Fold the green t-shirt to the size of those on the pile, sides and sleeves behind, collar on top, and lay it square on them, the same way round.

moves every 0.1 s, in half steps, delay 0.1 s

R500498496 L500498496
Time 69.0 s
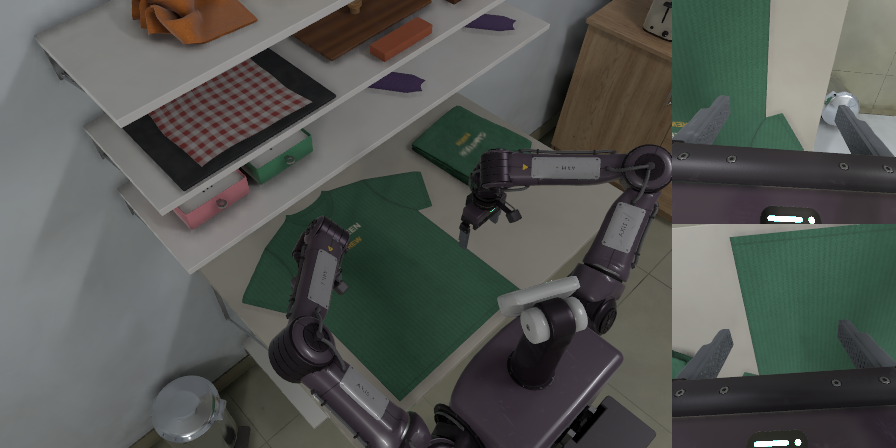C552 R580801483500600500425500434110e648717454 L477808440500600500425500434110e479723365

R503508490 L496504500503504502500
R509526480e502496497 L491510509510510503500
R514540471e506500497 L486516513511514504500
R517546466e511514504 L482518515515516506500
R518552464 L480520519517520507500
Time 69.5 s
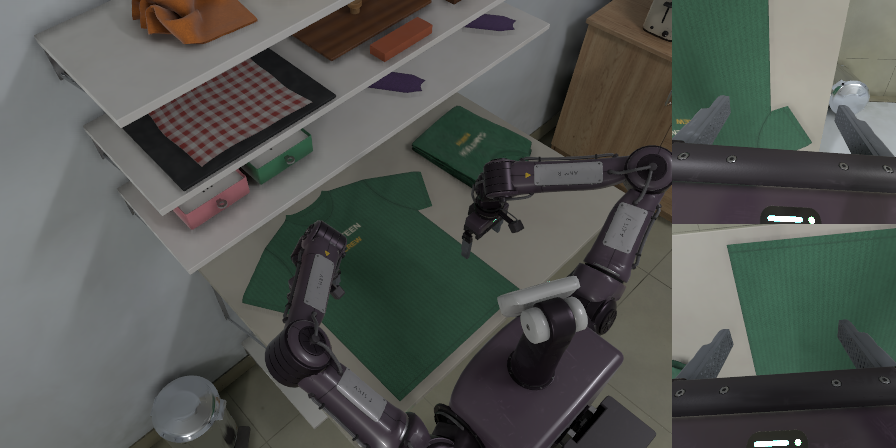C552 R583810478500600500425500434110e651718454 L474811443497600508419502442110e477724363

R520554463 L479520521517520507500
R522558460 L479522521518520508500
R521560459 L477524521520522509500
R522562457 L477524521520524509500
R522562457e512542516 L477522521518522508500
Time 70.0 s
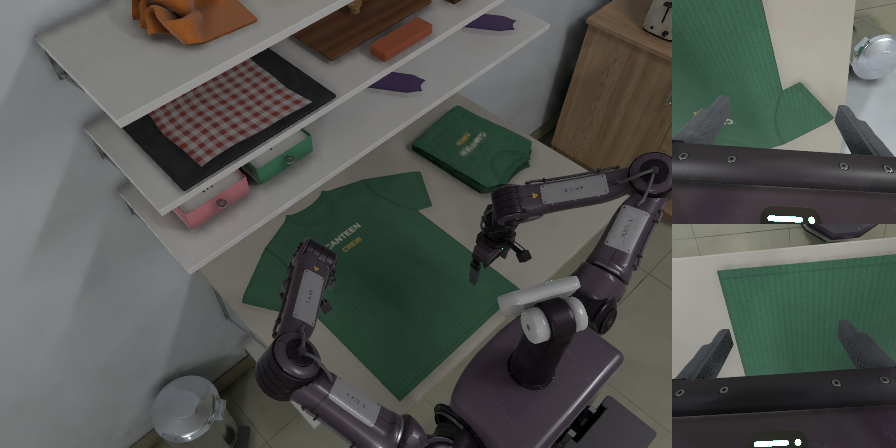C552 R588825469500600499425500434110e655725456 L469817449493597525409504458110e473727360

R521560459e509542517 L479522521518522508500
R522558460 L481520522518522508500
R521556462 L481518522518520508500e481532489
R518552464502500501500 L481520517517518507500e479536488
R516544468 L482516515515516506500
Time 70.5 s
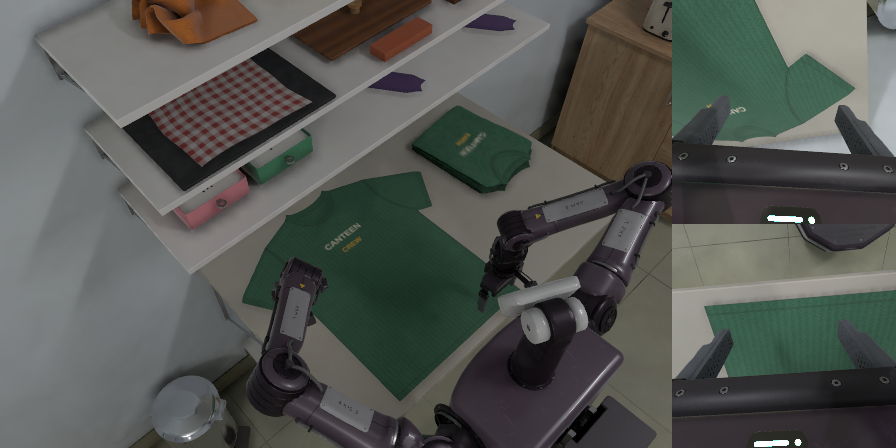C552 R593842458500600500425500434110e658736460 L463823456493591542402502479110e468734356

R516540470 L485514515513516505500
R512528479 L491510509510510503500
L496502503505504503500
R502498497
hold
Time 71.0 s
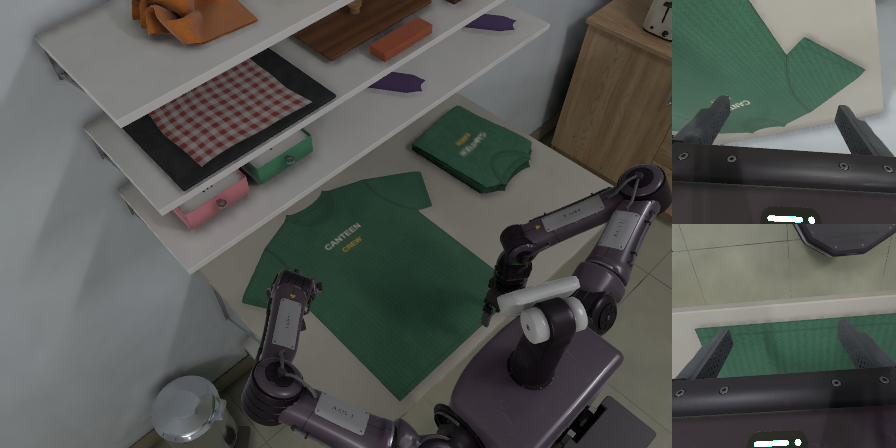C552 R596850453500600500425500434110e658740462 L460826459494586550401500489110e465738354

hold
hold
L502498497
L501498494
hold
hold
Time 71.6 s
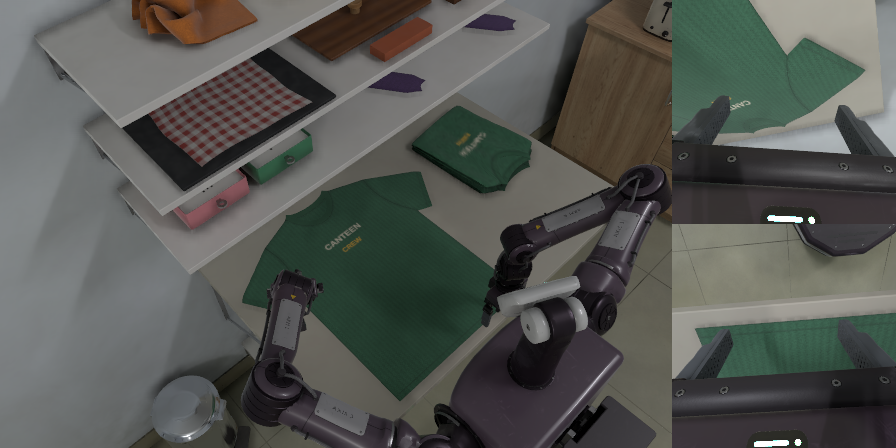C552 R596850453500600500425500434110e658740462 L460826459494587550401500489110e465738353

L497498496501498498494
L488502489500492500500
L478506478500486500488
L472510473502480501500
R502496497 L469510469502478501492
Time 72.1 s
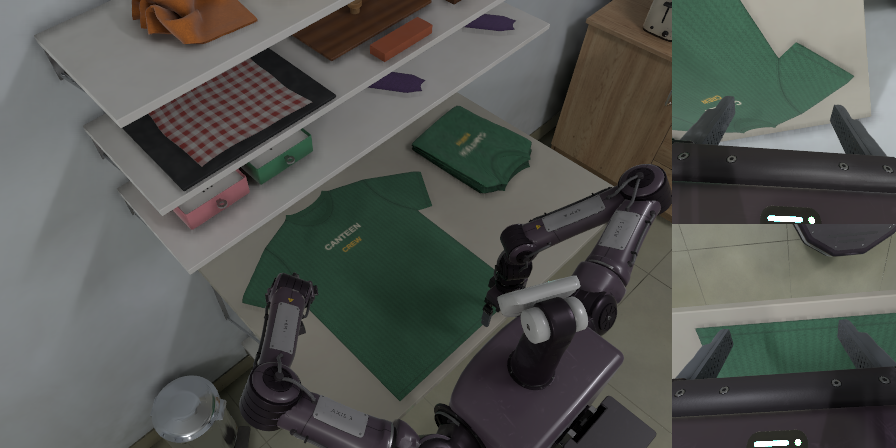C552 R596850453500600500425500434110e658740462 L457827456490586549402500481098e464739351

L466510467502476501500
L463510468502474501494e489520483
L462514465501474503500
L460516462501472503494
L459514463502470501500
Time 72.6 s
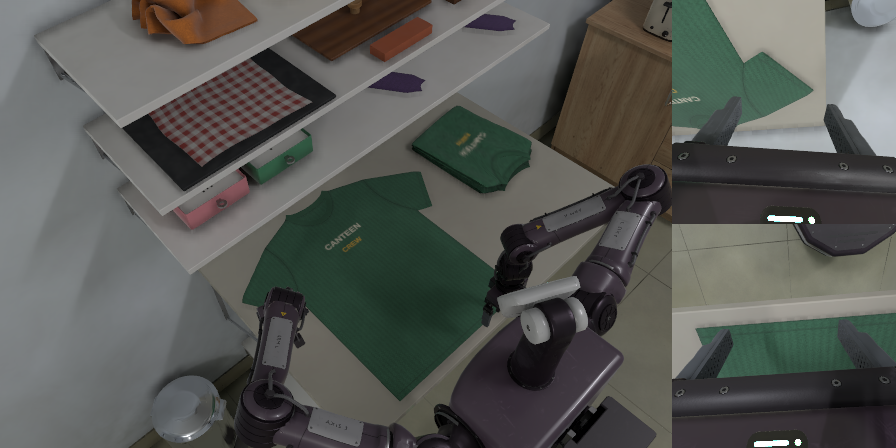C552 R596849453500600500425500434110e658740461 L446831446475585546411499455080e461743344

L458514461502470501494
L457514458501470503500
L455514457501468503494
L454514459503468502500
L455516457503468502495
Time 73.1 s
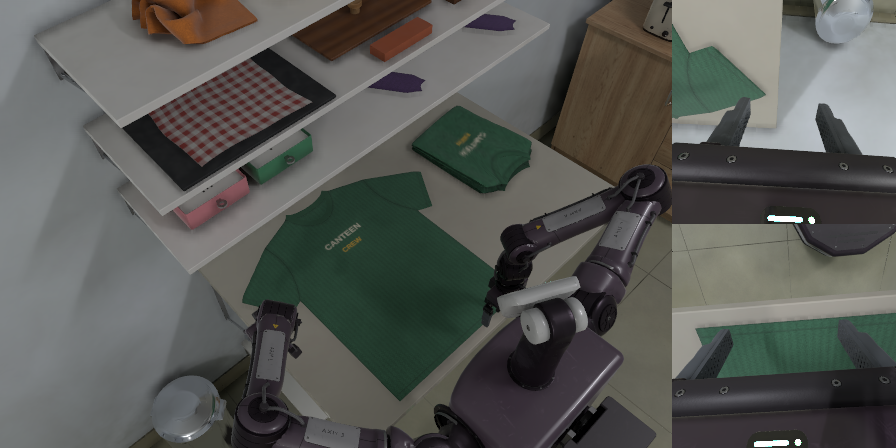C552 R596849453500600500425500434110e658740461 L433836435461584538428499430068e459747340

L455516457501468503500e495526493
L455514457501468503497e494532494
L455516457502468501500e497520498
L457516458502468501500
L457514458501468503500
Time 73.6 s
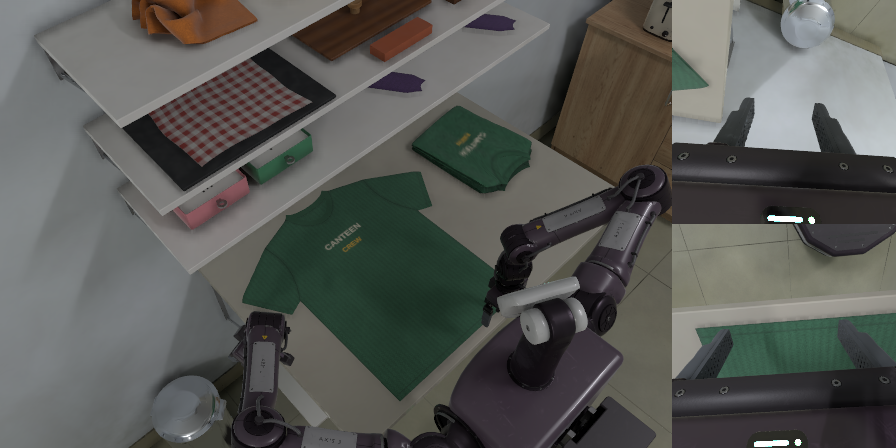C552 R596849453500600500425500434110e658740461 L422840425451583527451499413060e458752337

L460514457501470503500e497530498
L462512461503470504500
L463514459501470503500
L463512464502474501500
L467512465502476501500
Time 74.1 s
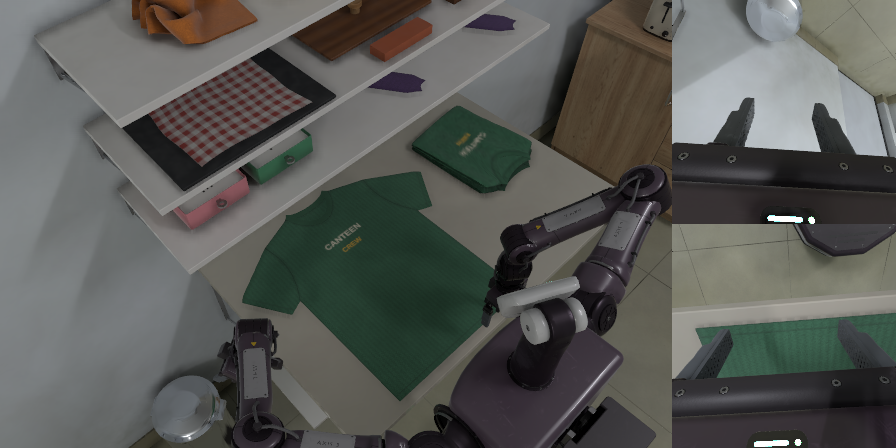C552 R596849453500600500425500434110e658740461 L410844414444582512478499402060e457757337

L468510466501476503500e502526505
L472510468501476503500
L474510469502478501500
L479506477502482501500e500522504
L488504484
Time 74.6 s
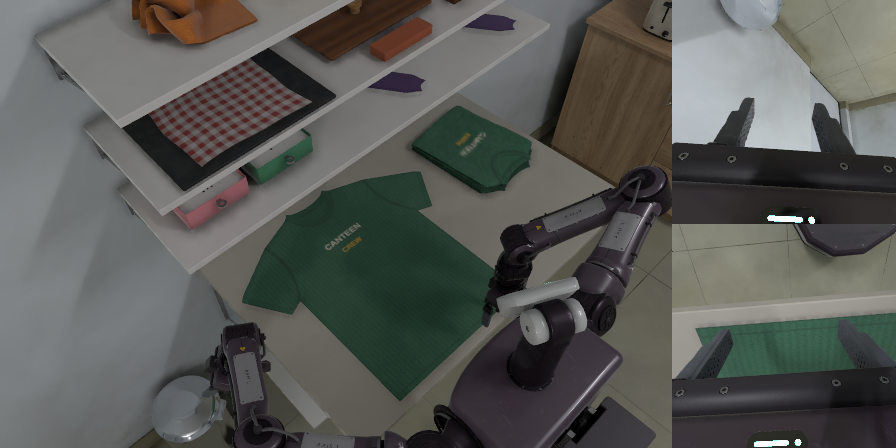C552 R596849453500600500425500434110e659741461 L402848405441581500500500400060e457762337

hold
hold
hold
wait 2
L502498501
hold
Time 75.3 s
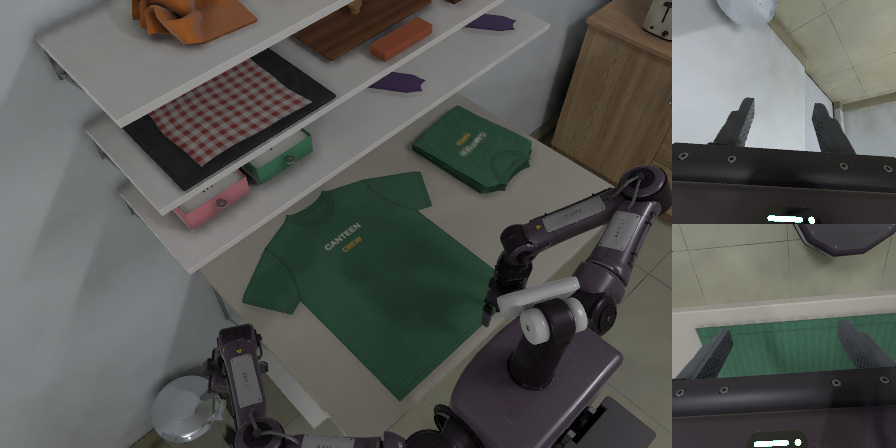C552 R596849453500600500425500434110e658740461 L401848404441581499502500400060e457764337

L503498499
hold
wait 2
Le500522496
Le501540489
Le505548491
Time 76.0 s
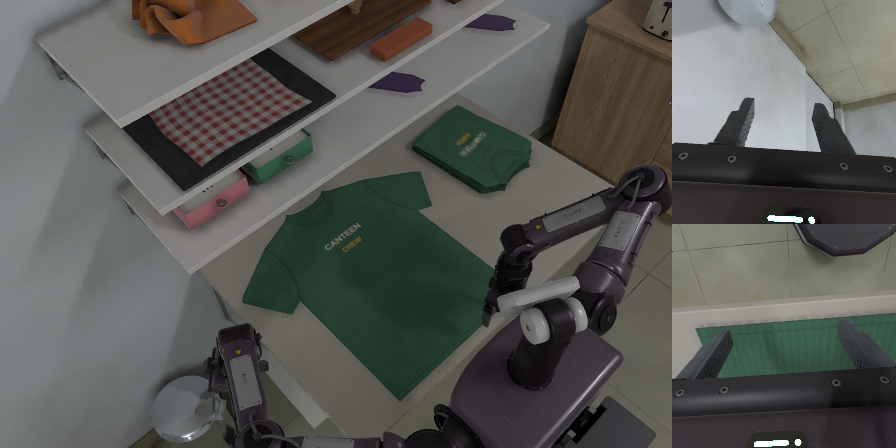C552 R596849453500600500425500434110e659741461 L401848405441581499502500400060e458768335

Le507548492
Le508548493
Le509544496
Le511544497
Le514546499
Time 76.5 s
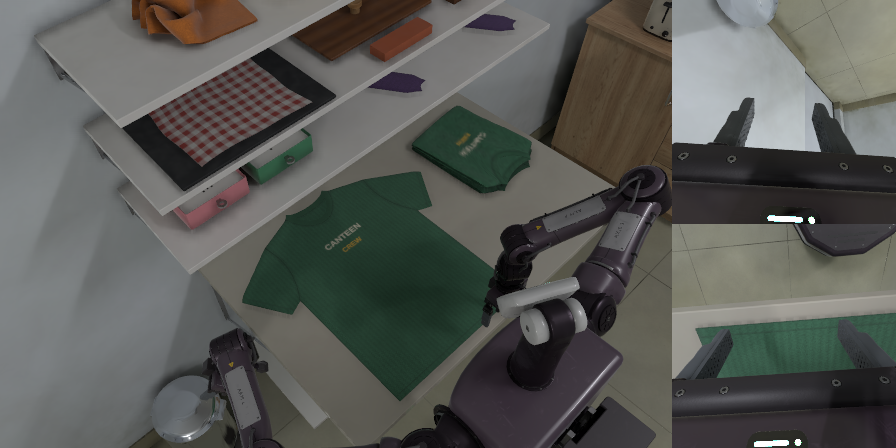C552 R596849453500600500425500434110e659741461 L401848404441581499502500400060e459779332

Le516546500
Le516544500
Le518546501
Le520546504
Le523544504
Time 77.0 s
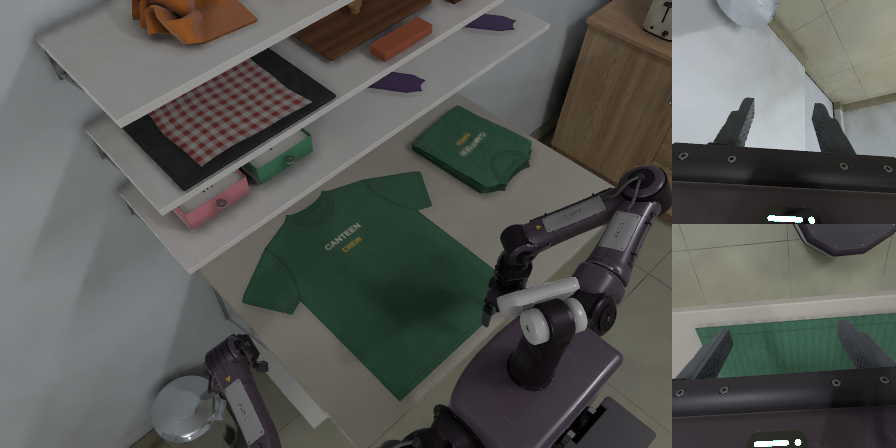C552 R596849453500600500425500434110e659740461 L401848404442581499502500400060e463791331

Le523542504
Le525540505
Le526540503
Le526536503
Le526534503
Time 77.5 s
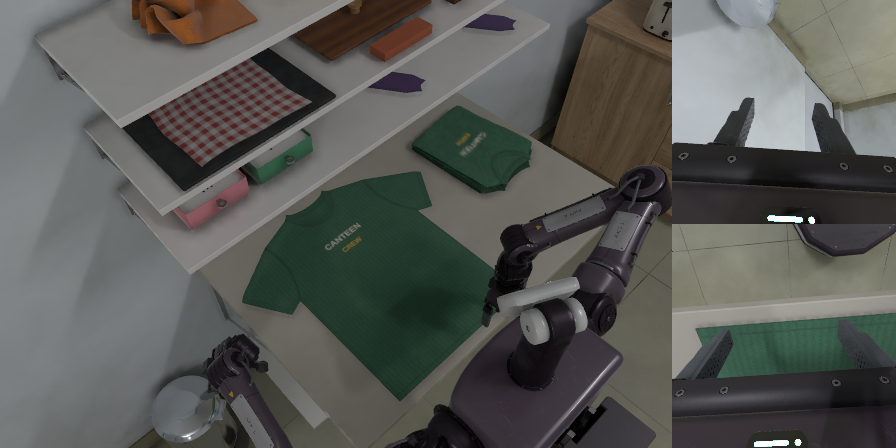C552 R596849453500600500425500434110e659740461 L401848404442581499502500400060e470803331

Le524530502
Le522526501
Le521524500
Le518518501
hold
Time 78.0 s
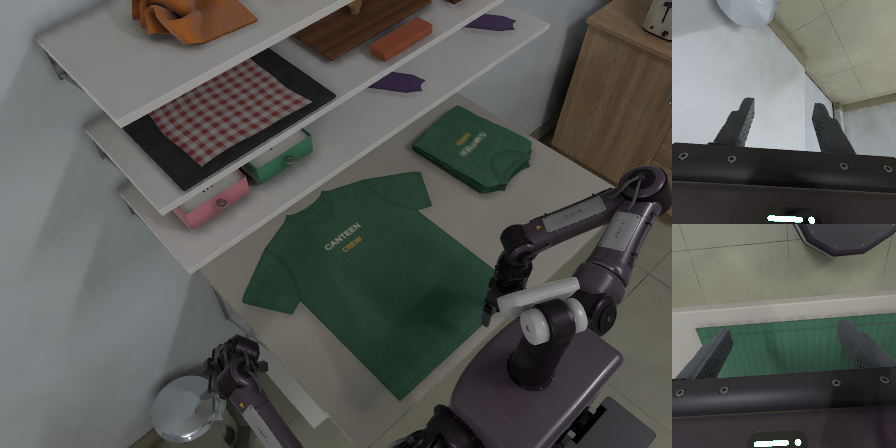C552 R596849453500600500425500434110e659741461 L401848404442581499502500400060e477812331

hold
hold
hold
R501500498
R496500500501496503500
R485502503502494508500
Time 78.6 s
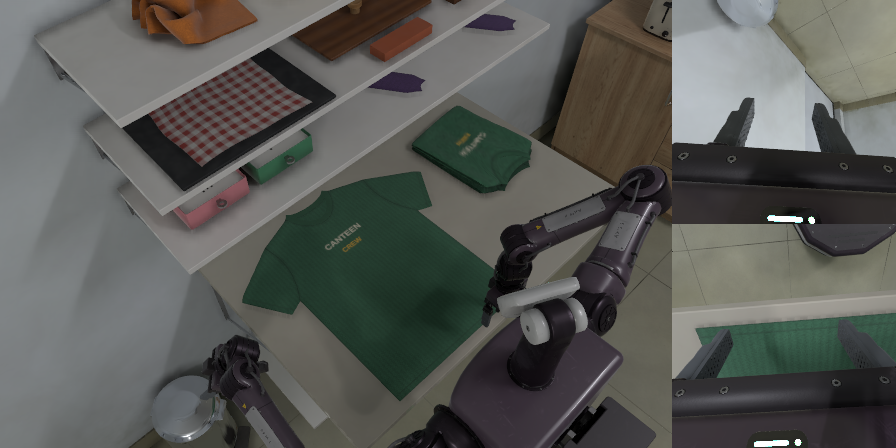C552 R596849453500600500425500434110e658740461 L401848405441581499502500400060e478813331

R476502505505492512500
R470502509506488515500
R464504512508486518500
R456502514511484522500
R449500518512482523500e525538491
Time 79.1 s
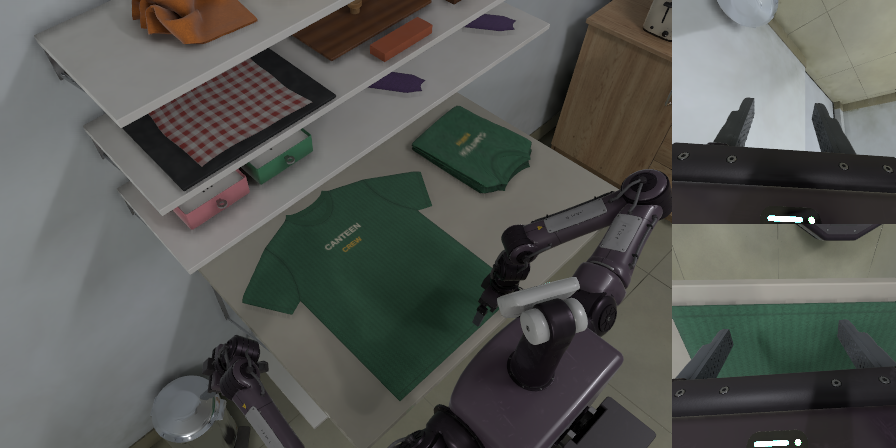C552 R588851455488599504432495427110e661744461 L401848405441581499502500400060e478813331

R446496523516482525500e527546488
R442492527520482525500e522546489
R441490532525482525500e521552487
R441488536529484525500e523560483
R443480541533486523500e521566479
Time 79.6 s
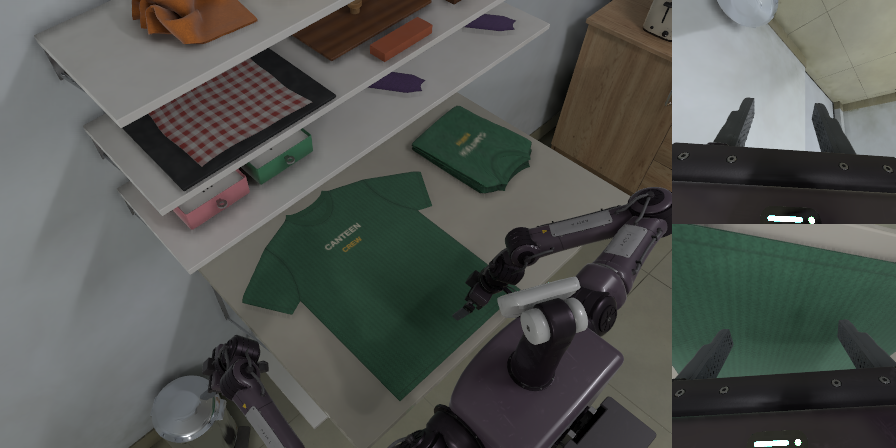C552 R572850462464592516448494415110e667757458 L401848405441581499502500400060e478813331

R447478542535488519500
R454476545537492516500
R460476547537496511500
R468478546536498506500e502582471
R477480545534502501500e497584469
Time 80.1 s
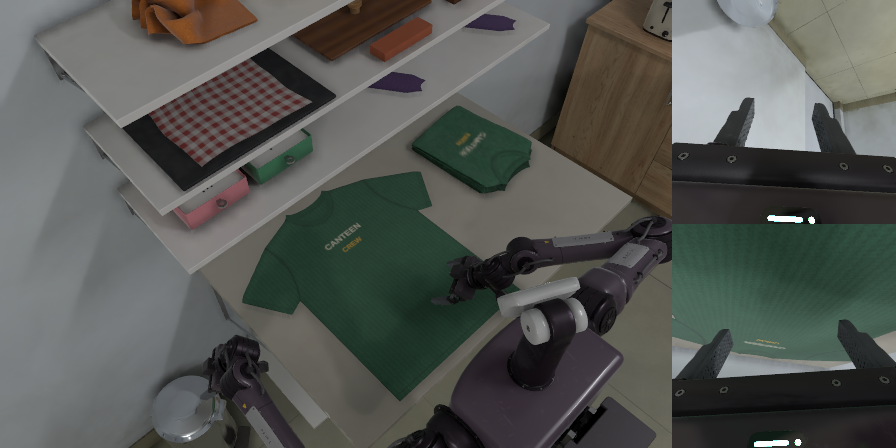C552 R557844476446573542456518412110e671779450 L401848405441581499502500400060e478813331

R485484540532504495500e491584467
R491490532529506489500e484582466
R497496526523508483500e477582467
R502502517518506480500e471578466
R503510506511504476500e466574467
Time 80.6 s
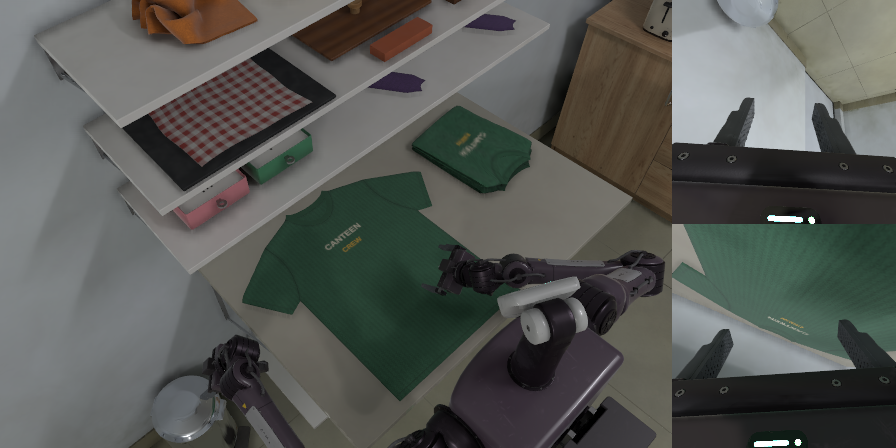C552 R554842486456565562456545422110e667801441 L401848405441581499502500400060e478813331

R503516495504504472500e458570468
R500520484498502471500e454566468
R499524472492498473500e453560469
R495526463488492473500e450554470
R490524456484488475500e448550471
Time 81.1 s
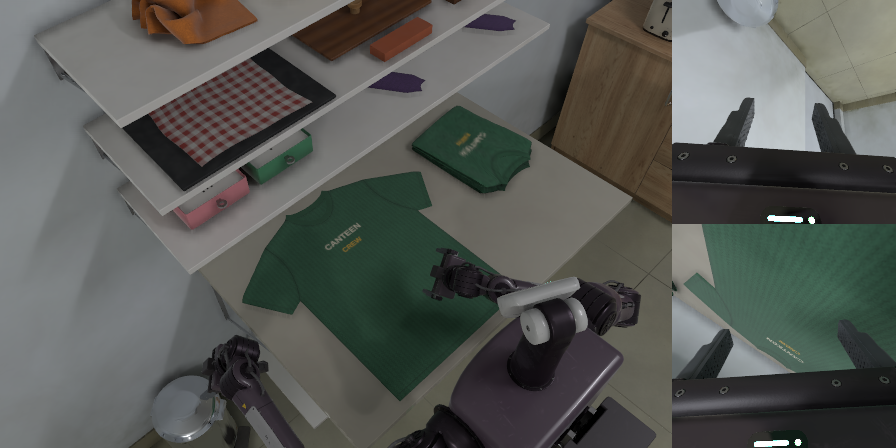C552 R554848483474575561469553421110e655818431 L401848404441581499502500400060e478813331

R485522448480486478500e447544473
R482522442479484479500e447540473
R481518439477482483500e448534474
R478512440477480487500e448530474
R477508439478478490500e452524476
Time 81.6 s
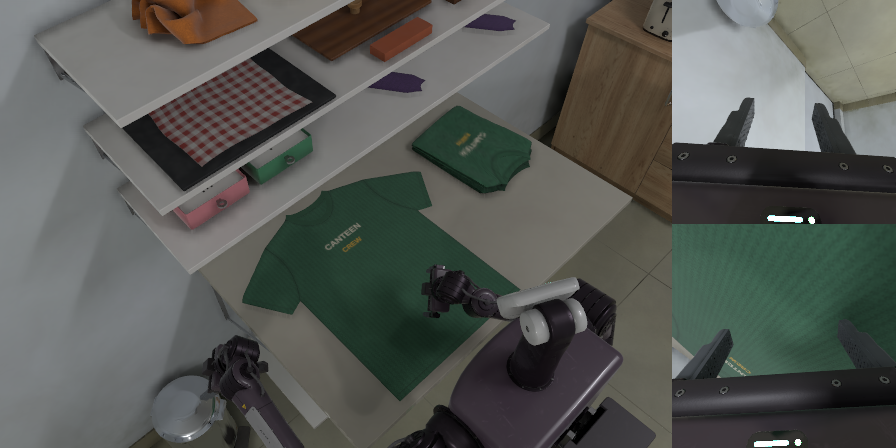C552 R548853467482589541491540409110e641828423 L401848404441581499502500400060e478813331

R477506442480478491500e456520480
R479502447482480495500e460518482
R482500454484482496500e464514482
R484498459486484497500e469510485
R486496467489488499500e474508490
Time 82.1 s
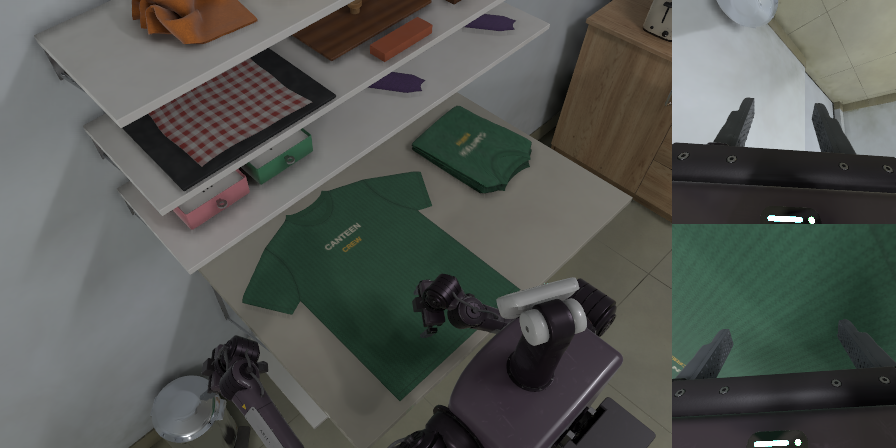C552 R543855454482596523511525404110e633832419 L401848404441581499502500400060e478813331

R491498475493490501500e482508492
R497498485496494500500
R501498494
hold
R503500499
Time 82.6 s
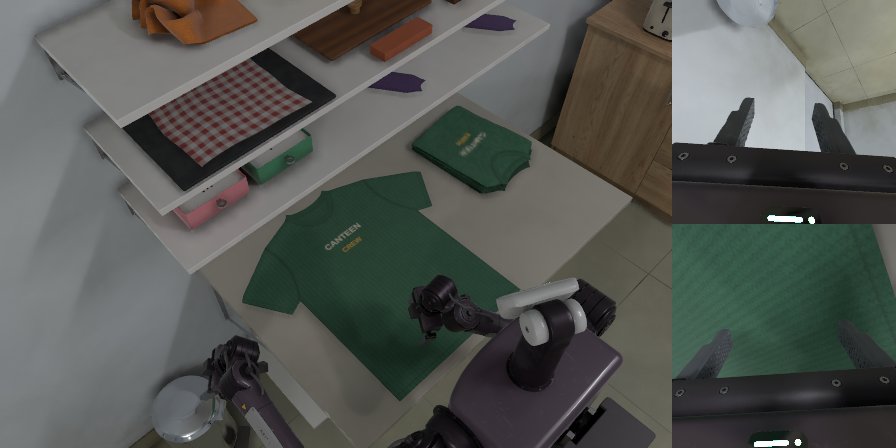C552 R540854448481597515518519403110e630833418 L401848404441581499502500400060e478814331

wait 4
R503500502
hold
hold
hold
B500502497
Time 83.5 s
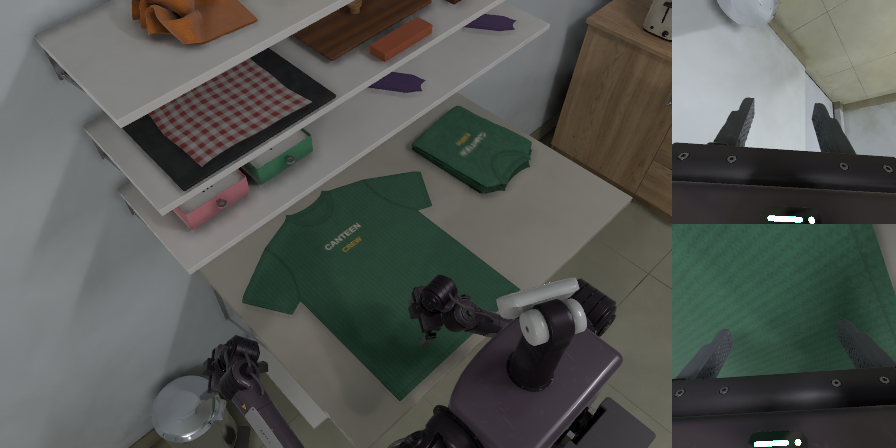C552 R540854448481597515518519403110e630833418 L401848404441581499502500400060e478814331

B501506491
B502512482
B502518472
R499498497 B503524463
B505529456
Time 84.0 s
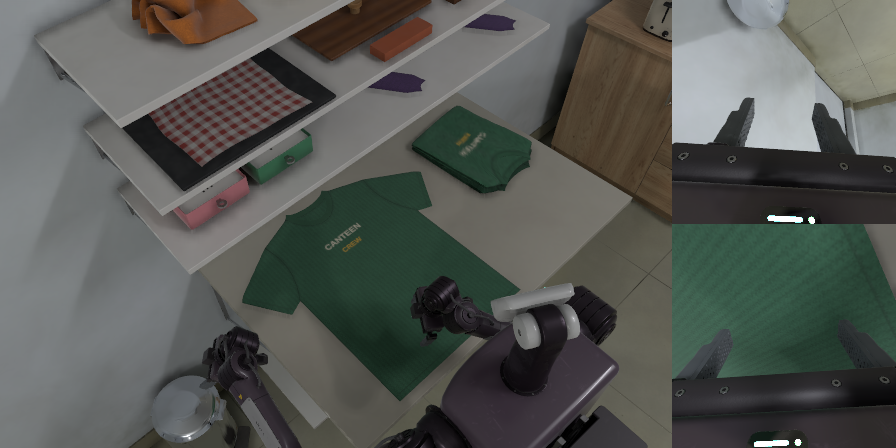C552 R542855448482597517511519402110e629833412 L400848414441581503495500400060e473814334

B506533449
B506537442
B507542435
B508545430
B509547427
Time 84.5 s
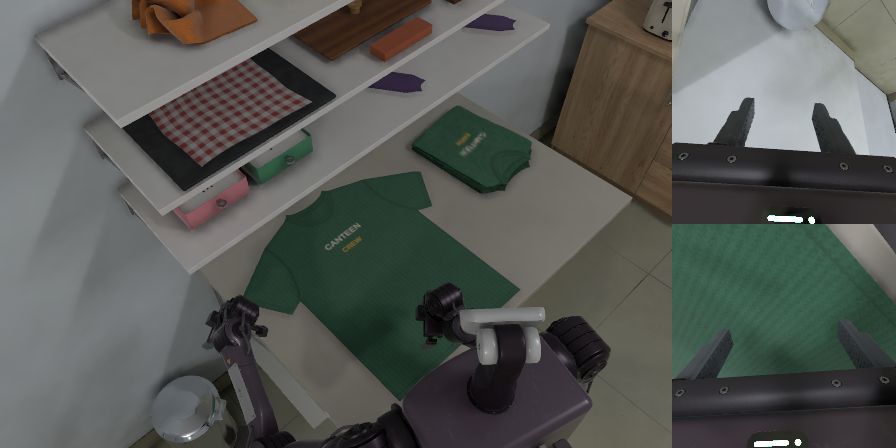C552 R546854444487597521487519403110e621833387 L400848447444581518471500404060e450813353

B509549424
B509550422
B510551421
B510551421
B509549423
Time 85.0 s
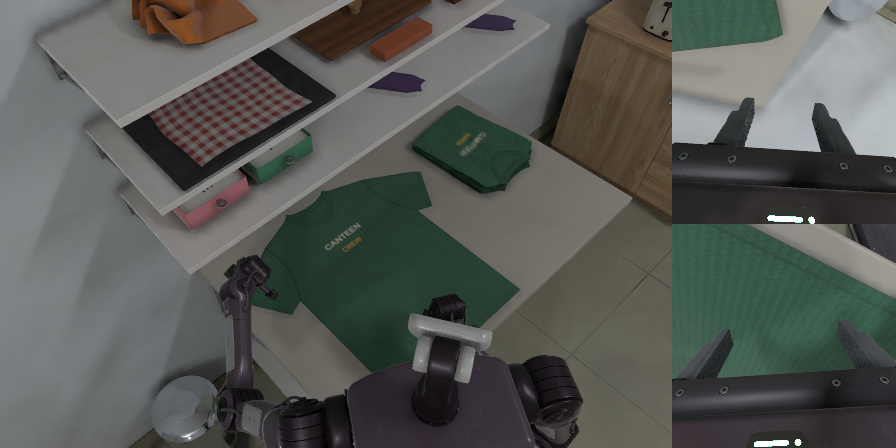C552 R550854440493597523461519410110e609833367 L410848482451581532446500416060e434813374

B509547426
B508546429
B508543433
B507540438
B506536445
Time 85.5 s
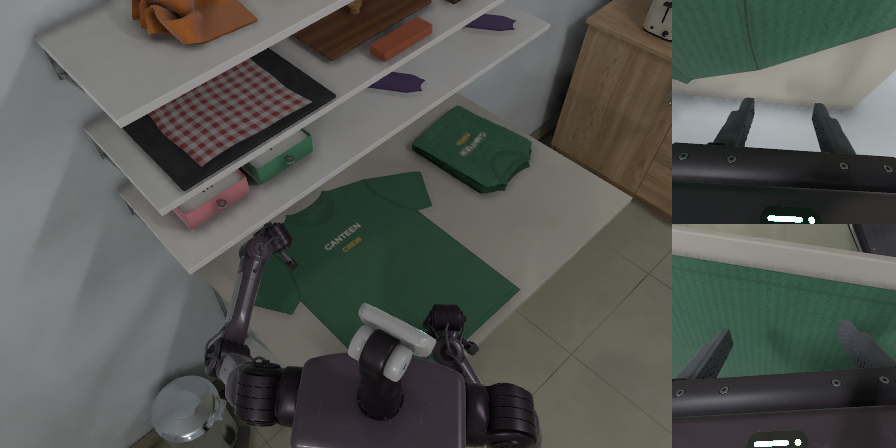C552 R552854435500597524438519424110e588833348 L429848513462581544425500434060e423813404

B505531452
B504526459
B503521467
B502515476
B501509486
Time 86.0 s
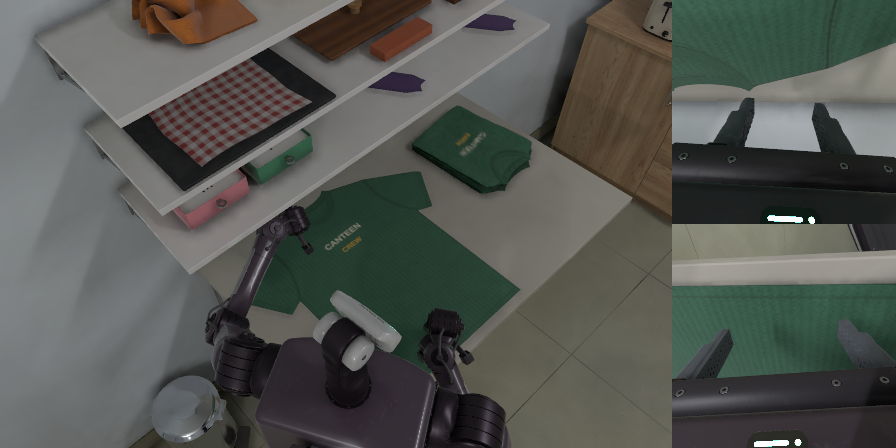C552 R553854431504597524426519436110e571833338 L445848530470581550415500448060e420814426

hold
hold
hold
hold
hold
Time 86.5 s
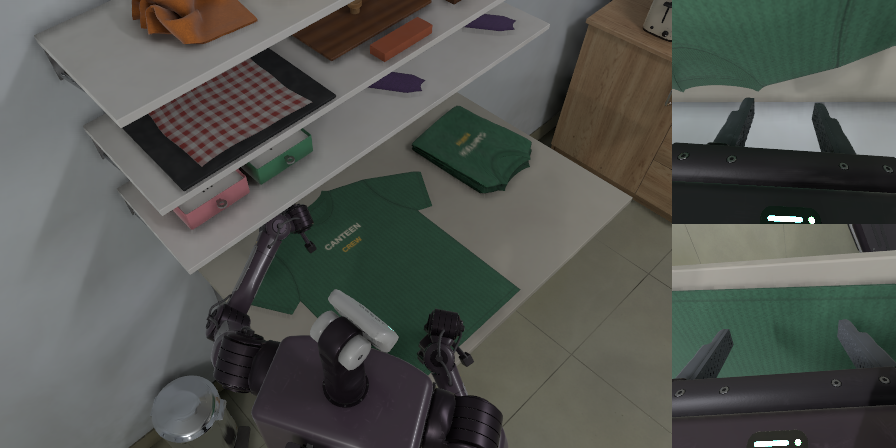C552 R553854431504597524425519436110e571833338 L446848530470581551414500448060e420814426

R492500493497500501488 L497500501497498498500
R484502487494500503476 L499502502493494496500
R484504484493500505500 L500506504492492493500
R481506485493500505464 L499510506490492492500
R479510484490500506500 L496514507489492491500
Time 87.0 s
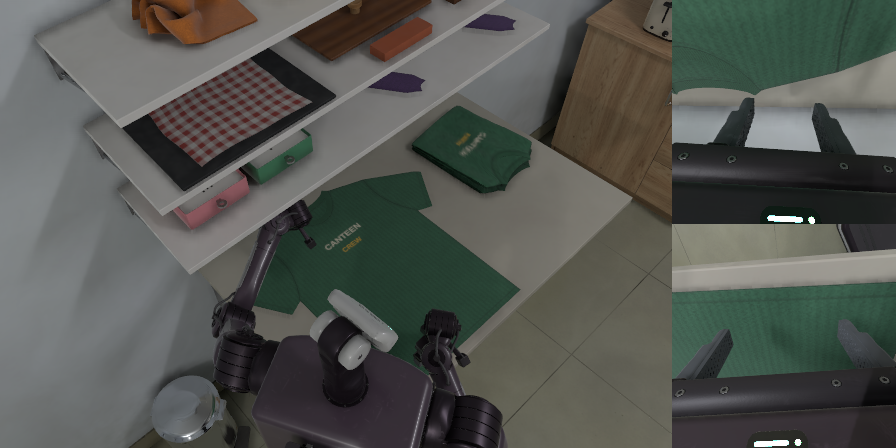C552 R549855428501598519425513435099e570834339 L445850532471585543417501444060e425813429

R479512484490498506464 L494518506489492491500
R482514483490498506500 L494522506489492491500
R484516484490500506490 L493524508489490491500
R485518485490500506500 L493526508488490493500
R489520487491500504500 L492528510488492493500
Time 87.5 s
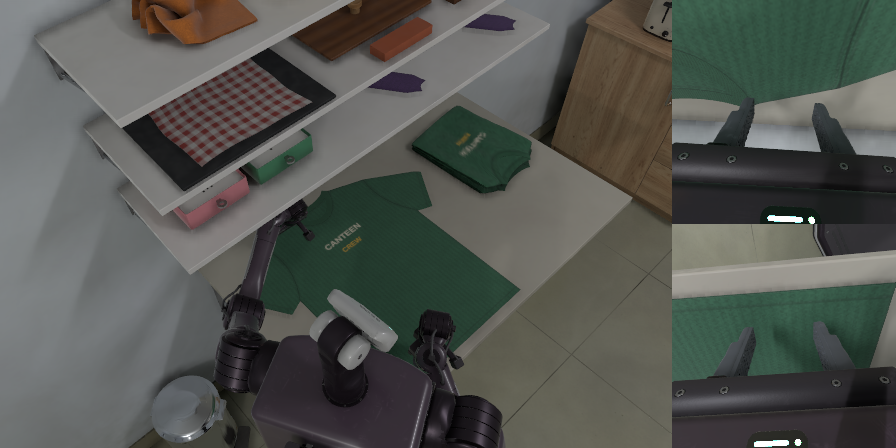C552 R544860424496600509425502434060e565835339 L443857535475592530423500437060e431810434

R492522489495500502500 L492528510490494492500
R494526490 L492528510494496494500
R496526491498500499500 L492528507496498495500
R498522495 L493526505497500496500
R499512497 L496514503498500499500
